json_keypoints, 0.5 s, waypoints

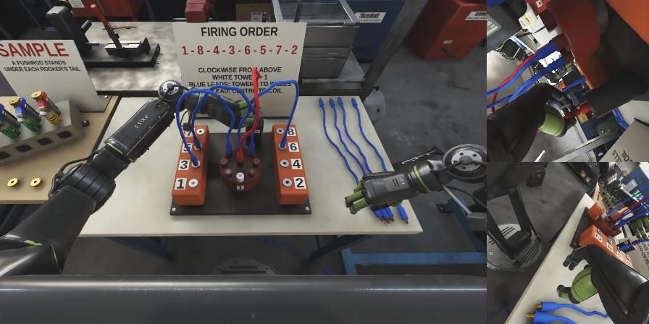R 279 -321 911, 1 -1 -100, 0 100 -1, 40, tips 15 19 124, 24 74 125, 6 74 125, -10 40 66, -21 39 59. L 525 -34 1023, 49 -85 -19, 87 50 1, 8, tips 15 -32 124, 24 -55 125, 6 -55 125, -10 -43 56, -22 -42 51. Base. Head 0 57. Camera 90 -2 1429, 54 0 -84, 0 -100 0
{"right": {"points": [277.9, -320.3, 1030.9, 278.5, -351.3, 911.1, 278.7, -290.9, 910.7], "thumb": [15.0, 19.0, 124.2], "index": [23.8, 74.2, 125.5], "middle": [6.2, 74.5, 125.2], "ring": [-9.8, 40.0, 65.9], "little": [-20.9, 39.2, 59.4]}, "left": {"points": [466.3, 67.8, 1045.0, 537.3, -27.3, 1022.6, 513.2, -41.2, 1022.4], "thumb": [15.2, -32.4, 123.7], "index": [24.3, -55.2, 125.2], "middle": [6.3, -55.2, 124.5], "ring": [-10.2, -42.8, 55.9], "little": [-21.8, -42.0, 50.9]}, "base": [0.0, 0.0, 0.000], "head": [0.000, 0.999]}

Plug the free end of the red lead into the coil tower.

{"right": {"points": [276.6, -320.4, 1031.3, 277.2, -351.7, 911.5, 277.4, -290.6, 911.1], "thumb": [15.0, 19.3, 124.0], "index": [23.9, 74.9, 125.1], "middle": [6.2, 74.4, 125.2], "ring": [-9.9, 39.9, 65.9], "little": [-20.6, 39.2, 59.4]}, "left": {"points": [471.0, 72.4, 1026.3, 539.1, -24.2, 1003.0, 521.8, -34.3, 1002.8], "thumb": [22.1, -76.2, 98.0], "index": [18.6, -31.0, 112.1], "middle": [4.1, -33.7, 110.9], "ring": [-10.0, -41.9, 56.9], "little": [-21.1, -41.2, 51.7]}, "base": [0.8, 0.0, 0.000], "head": [-0.006, 0.998]}
